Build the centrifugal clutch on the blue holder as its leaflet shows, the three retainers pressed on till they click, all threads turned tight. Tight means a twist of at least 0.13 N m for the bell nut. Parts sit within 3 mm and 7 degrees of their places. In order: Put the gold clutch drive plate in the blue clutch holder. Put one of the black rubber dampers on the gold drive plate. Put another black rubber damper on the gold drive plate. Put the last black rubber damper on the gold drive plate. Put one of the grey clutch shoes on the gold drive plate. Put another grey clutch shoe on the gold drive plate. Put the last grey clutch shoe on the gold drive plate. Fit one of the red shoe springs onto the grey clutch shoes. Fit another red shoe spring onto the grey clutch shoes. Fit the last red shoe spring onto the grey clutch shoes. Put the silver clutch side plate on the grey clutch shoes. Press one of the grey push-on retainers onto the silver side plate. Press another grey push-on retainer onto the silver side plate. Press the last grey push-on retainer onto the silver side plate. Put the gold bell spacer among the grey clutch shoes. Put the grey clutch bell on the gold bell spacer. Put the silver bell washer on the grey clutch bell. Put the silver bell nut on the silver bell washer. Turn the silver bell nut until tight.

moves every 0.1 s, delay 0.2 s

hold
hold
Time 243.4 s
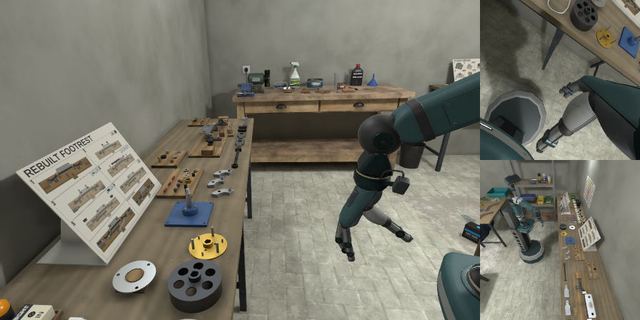C523 R568601365554582482422557526096t515488623i524605624m506606625e641507345

Ri501500500
Ri502500500m501500500
Rm502500500
Rm502500500
hold
Ri501500500
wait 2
R500498500
R500494500e500494500
R500488500e499487500
R500483500e499481500
R500478500e501480500
R500473500e503480499
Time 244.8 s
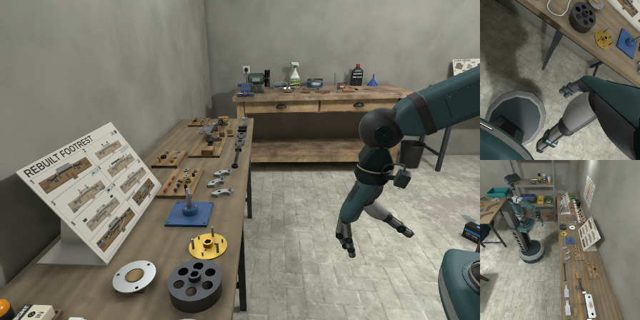C523 R568596365554582482422557526096t515488623i524605624m506606625e641502345

R500476500e502480499
R500479500e500479500
R500480500e499479500
R500479500e500479500
R500479500e500479500
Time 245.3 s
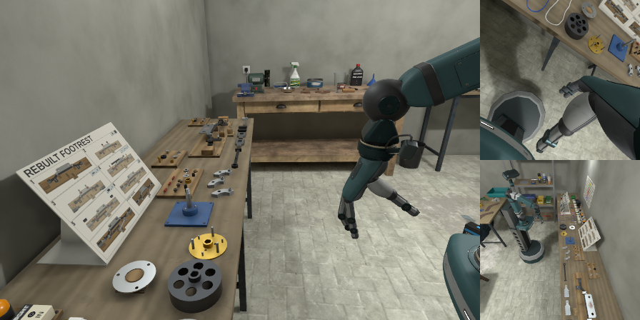C523 R568583365554582482422557526096t515488623i524605624m506606625e642491344

R500479500e500479500
R500480500e499479500
R500480500e499479500
R500479500e500479500
R500479501e500479500
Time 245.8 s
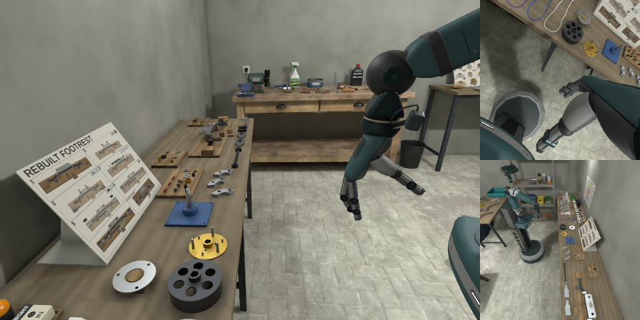C523 R568573365554582482422557526096t515488623i524605624m506606625e642482344

R500479501e500479500
R500480500e500479500
R500480500e500479500
R500480500e500479500
R500483500e498479501
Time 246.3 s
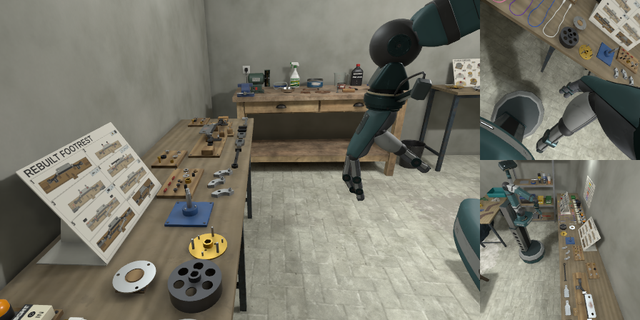C523 R568560365554582482422557526096t515488623i524605624m506606625e642469344

R500489500e497482501
R500495500e498490501
hold
hold
R500500509501504502500t500503501i500496501m500497500
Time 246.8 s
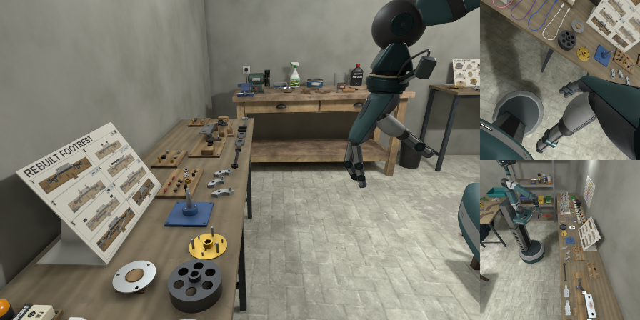C523 R568556365554582481422557526096t515488623i524605624m506606625e641461345

R500502520501508504500t500511501i500485501m500488500
R501505530502512505500t500511501
R502506537503514506500t500513500i500489500m500488500
R504506540504515507500t500511500i500489500m500488500
R506506542505516507500t500512500i500488500m500488500
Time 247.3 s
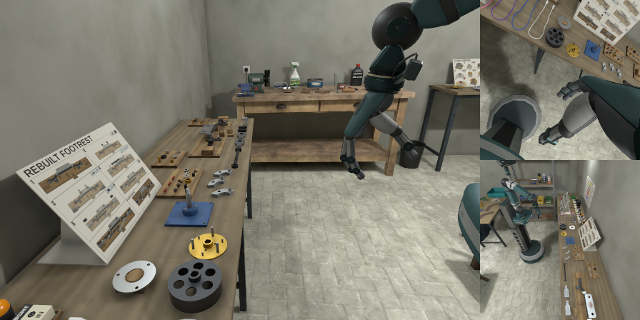C523 R568557377545586476424551541077t515500624i524590625m506594625e639461343

R509507544505516507500t500513500i500489500m500488500
R511507545506515506500t500512500i500488500m500488500
R514507546506515506500t500510500i500495500m500488500
R516507547507515506500t500508500i500494500m500495500
R519508546508514506500t500502500m500496500
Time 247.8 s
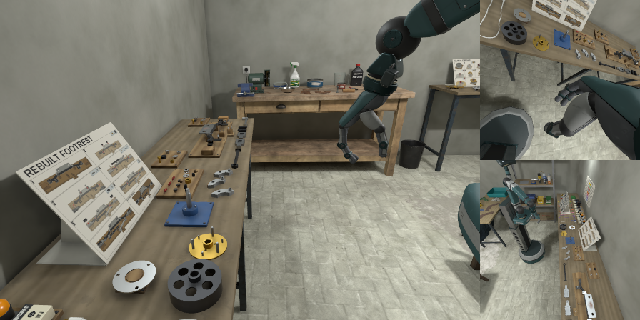C523 R570561398526593473435538566042t515517624i524574626m506575625e634461342

R521509546509514506500t500503500
R524509546510514506500t500506499i500496499m500495499
R526509545510514506500t500502500i500499500m500499500
R528510544511513505500
R528511541512512505500i500502500
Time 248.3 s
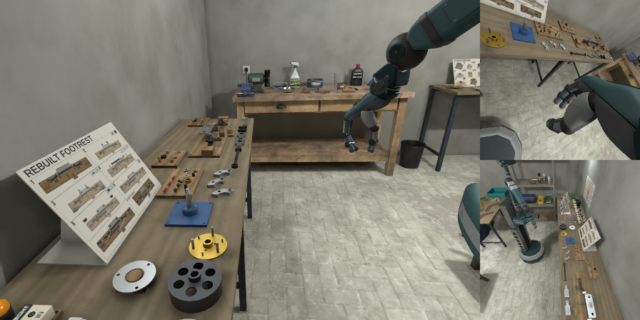C523 R578566420511598481450522583031t515524624i524569625m506570625e630460344

R526510535511510504500i500501500
R523508527509508503500
R517505518507506502500
R512503512505504501500
R507502506
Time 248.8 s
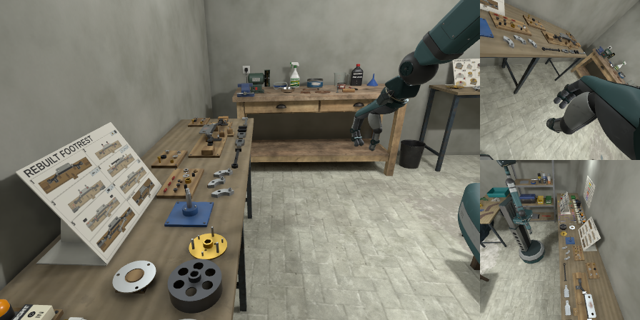C523 R589571439500600498466502594033t515523625i524571625m506571625e625460352

hold
hold
hold
hold
B501500503
B503500509
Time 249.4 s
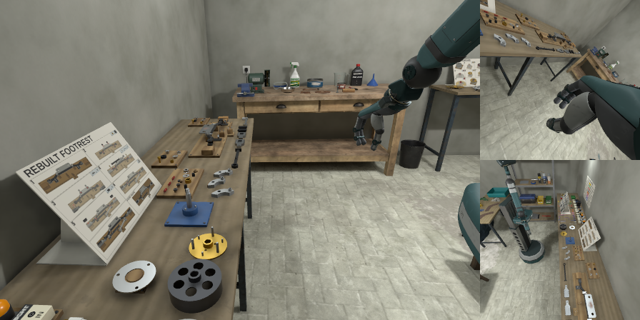C523 R591571441500600500468500595033t515523625i524571625m506571625e625460352

B506500516
B509500523
B511500529
B513500535
B515501541
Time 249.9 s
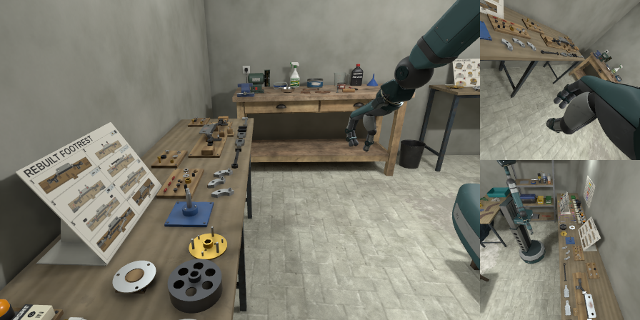C523 R582571438500600500462500592033t515523625i524571625m506571625e621460352

R499500500 B517501547
B519501551
B522501556
B524501561
R499500499 B525502566
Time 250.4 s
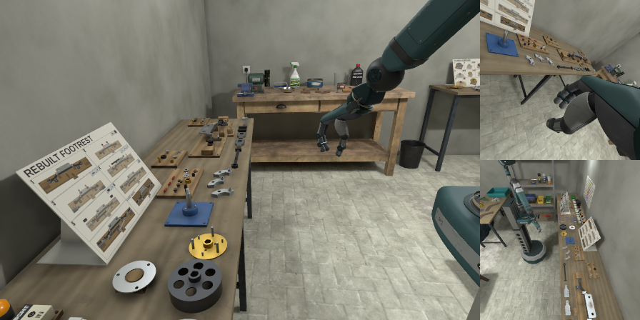C523 R556571429500600500446500584033t515523625i524571625m506571625e611460351

B526502570
B527502572
B529502575
B530502579
B531502581
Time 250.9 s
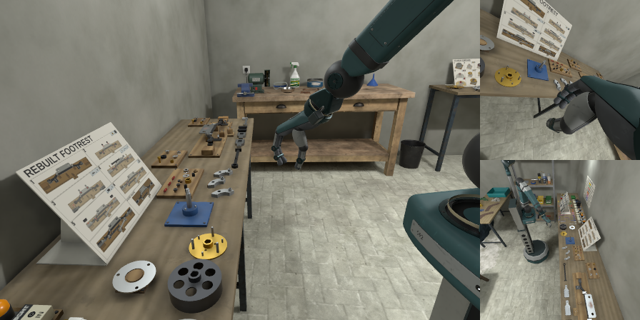C523 R523571406500600500425500567033t515523625i524571625m506571625e596460346

B531503584
B532503585
B532503584
B532503583
B532503584
